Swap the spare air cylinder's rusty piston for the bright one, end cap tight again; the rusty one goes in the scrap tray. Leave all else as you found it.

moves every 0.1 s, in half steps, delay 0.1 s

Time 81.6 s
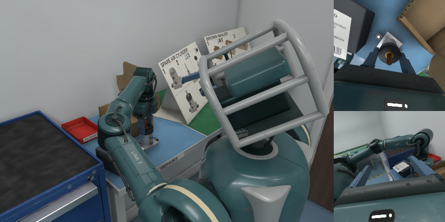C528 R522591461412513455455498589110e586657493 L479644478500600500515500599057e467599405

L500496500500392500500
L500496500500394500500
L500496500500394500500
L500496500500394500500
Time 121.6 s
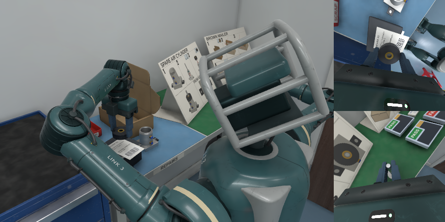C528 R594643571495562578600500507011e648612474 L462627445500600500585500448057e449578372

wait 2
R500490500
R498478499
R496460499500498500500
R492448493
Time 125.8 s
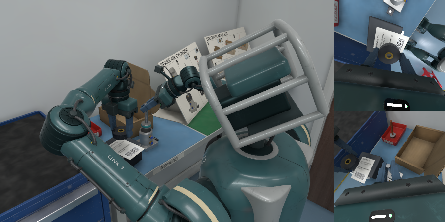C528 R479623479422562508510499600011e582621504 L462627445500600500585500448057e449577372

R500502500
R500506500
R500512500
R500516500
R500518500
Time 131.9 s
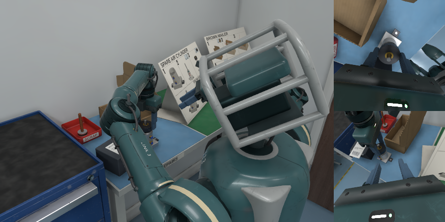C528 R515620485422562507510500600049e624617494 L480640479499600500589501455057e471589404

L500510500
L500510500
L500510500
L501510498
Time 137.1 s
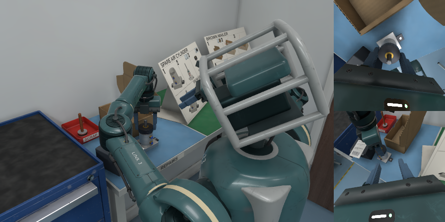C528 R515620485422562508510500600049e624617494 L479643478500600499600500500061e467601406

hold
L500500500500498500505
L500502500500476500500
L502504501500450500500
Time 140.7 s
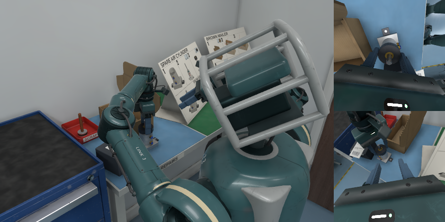C528 R515620485422562508510500600049e624617494 L480643478500600499530499405057e469594405

L500500500500522500490
L500500500500550500490
L500500500501576498500
L500500500501596498500
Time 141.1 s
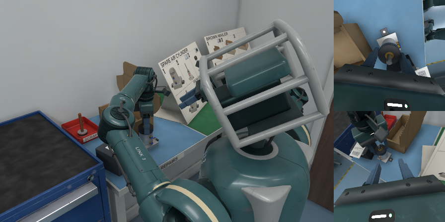C528 R515620485422562507510500600049e624617494 L480643478500600499505499400057e468595405

L500500500500604500500
L500500500500606500500
L500498500501606498500
L500498500501608498500
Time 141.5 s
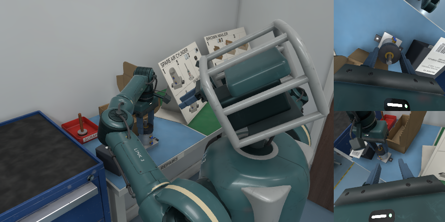C528 R515620485422562507510500600049e624617494 L479643478500600499433500426057e468597405

L500498500501608498500
L502498501501608498500
L502498501501608498500
L502498501501608498500
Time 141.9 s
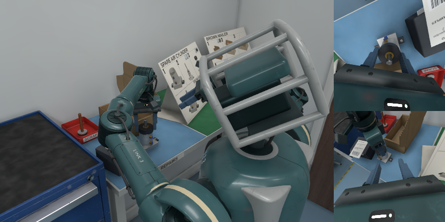C528 R515620485422562507510500600049e624617494 L479644478500600499400500499057e467598405

L502498501501606498500
L502498501501606498500
L502498501499608497500
L502498501499608497500
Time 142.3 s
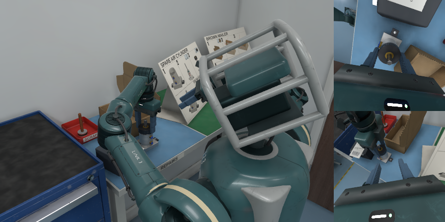C528 R515620485422562507510500600049e624617494 L479644478500600500423500564057e467599405

L502498501501608498500
L502498501500606500500
L502498501500606500500
L502498501500608500500
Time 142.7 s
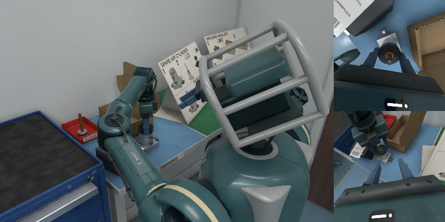C528 R515620485422562507510500600049e624617494 L479644478500600500494500600057e467600406

L502498501498608499500
L502498501500606500500
L502498501500606500500
L502498501500606500500
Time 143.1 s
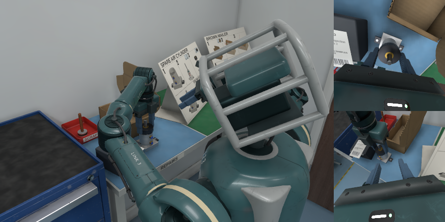C528 R515620485422562507510500600049e624617494 L479644478500600500575500566057e467601406

L502498501500594500500
L502498501500574500500
L502498501500544500500
L502498501500516500500
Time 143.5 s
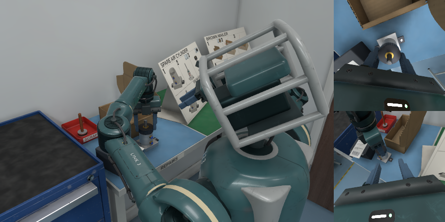C528 R515620485422562507510500600049e624617494 L479644478500600500600500508057e467602406

L502498501500504500500
hold
L502498501500500500510
L502498501500498500509
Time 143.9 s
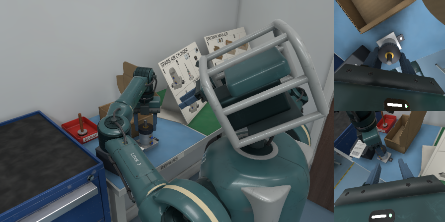C528 R515620485422562507510500600049e624617494 L479644478500600499600500504057e467602406

L500498500500498500500
hold
L498500499500498500505
L500502500500478500500
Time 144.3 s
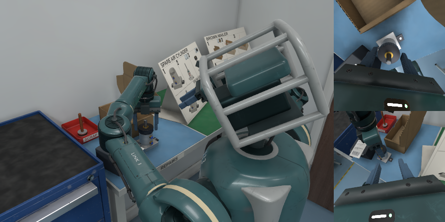C528 R515620485422562507510500600049e624617494 L480643478500600499600500505066e467602406

L500502500500452500500
L500500500500424500500
L500500500500404500500
L500500500500396500500
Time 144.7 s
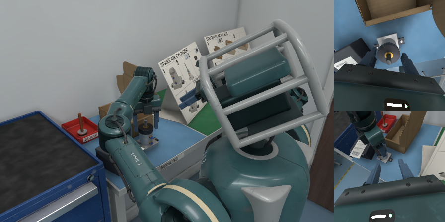C528 R515620485422562508510500600049e624617494 L480643478500600499588500547071e467601406

L500500500500394500500
L500500500500394500500
L498500499500392500500
L498500499500394500500
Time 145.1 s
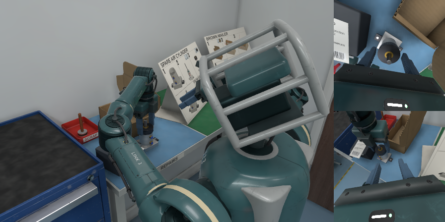C528 R515620485422562508510500600049e624617494 L480644478500600499537500593071e467601406

L500500500500394500500
L500500500500394500500
L500500500499394502500
L500500500499394502500
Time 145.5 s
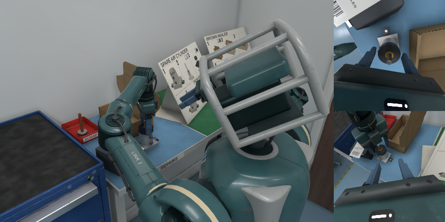C528 R515620485422562508510500600049e624617494 L479644478501600500458501591071e467600406

L502500501500392500500
L500500500500392500500e501488496
L500500500500392500500
L500498500500394500500
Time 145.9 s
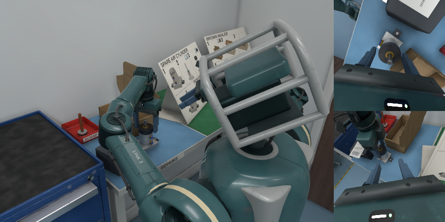C528 R515620485422562507510500600049e624617494 L479644478500600499402501522071e468598405

L500500500500394500500
L500500500499392502500
L500500500499392502500
L500500500502394501500
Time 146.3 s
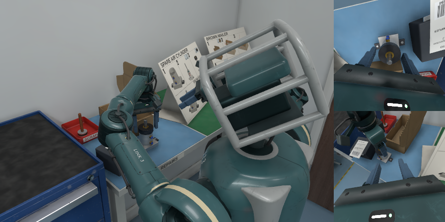C528 R515620485422562507510500600049e624617494 L480643478500600499417500444071e468596405

L501500498500394500500
L501500498500394500500
L500500500500394500500
L498500499500408500500
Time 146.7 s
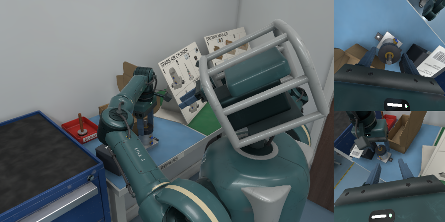C528 R515620485422562507510500600049e624617494 L480643478500600500483500402071e468595405

L498500499499426502500
L500500500500456500500
L502500501500484500500
hold
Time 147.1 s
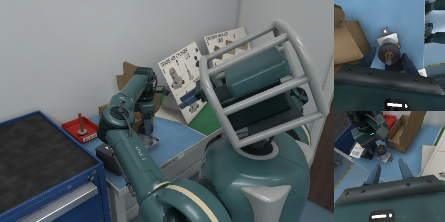C528 R515620485422562507510500600049e624617494 L480643478500600500529500404071e468594405

L500500500500500500460
L500500500500500500460
L500500500500500500460
L500500500500500500460
